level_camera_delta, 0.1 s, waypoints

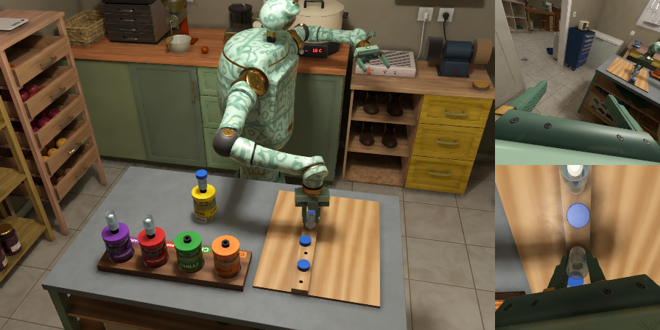R 180 1055 1163, 0 100 0, 100 0 -3, 31. L 559 859 1959, 27 34 -90, -96 -1 -29, 110. Base. Camera 1125, -2 58 82, 100 3 0

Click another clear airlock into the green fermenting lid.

R499486499500500500470 L500500501 B501500500
